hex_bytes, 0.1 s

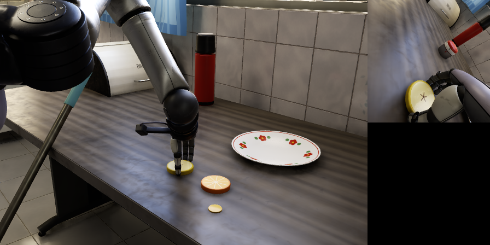R -6 391 785, 0 100 0, 10 0 100, 61, tips 13 2 104, 18 77 105, 3 76 105, -10 72 102. Camera 1156, 0 34 94, 100 -1 0

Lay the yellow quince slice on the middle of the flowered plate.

80180D7B38008008006F3800800800800800800800800800800800800
